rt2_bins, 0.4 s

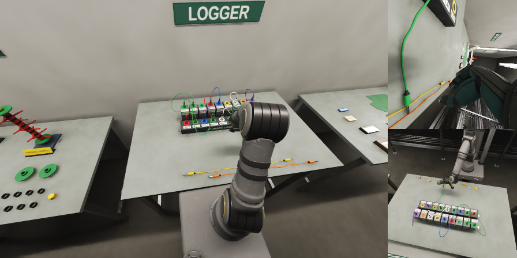R 339 -264 959, -63 -29 -72, 42 -91 0, 14, tips 13 21 104, 13 58 105, 5 36 62. Base. Camera 16 146 1544, 63 -10 -77, -16 -99 0

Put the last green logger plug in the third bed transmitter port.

0 127 128 128 128 128 128 212 128 128 128 128 128 128 128 128 128 128 128 128
